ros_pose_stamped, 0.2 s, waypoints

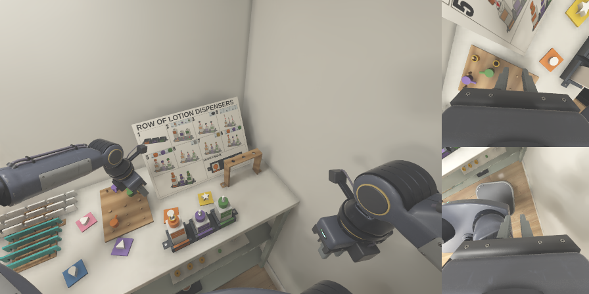R 169 -270 240, 0 0 -100, 0 -100 0, 20. L 513 190 84, 12 -16 -98, -78 -62 1, 29. Base. Camera 53 -14 697, 71 -13 -69, -17 -98 0
right_pose: {position: {x: 0.1693, y: -0.2696, z: 0.2403}, orientation: {x: 1.000, y: -0.002, z: 0.000, w: 0.000}}
right_gripper: {position: 0.0199}
left_pose: {position: {x: 0.5127, y: 0.1895, z: 0.0845}, orientation: {x: 0.897, y: -0.432, z: 0.088, w: 0.046}}
left_gripper: {position: 0.0288}
base: {forward: 0.0000, left: 0.0000, turn_left: 0.000}

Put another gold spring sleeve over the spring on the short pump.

right_pose: {position: {x: 0.1694, y: -0.2696, z: 0.2402}, orientation: {x: 1.000, y: -0.002, z: -0.001, w: 0.001}}
left_pose: {position: {x: 0.5450, y: 0.2131, z: 0.0595}, orientation: {x: 0.866, y: -0.485, z: 0.105, w: 0.059}}
base: {forward: 0.0001, left: -0.0001, turn_left: 0.000}
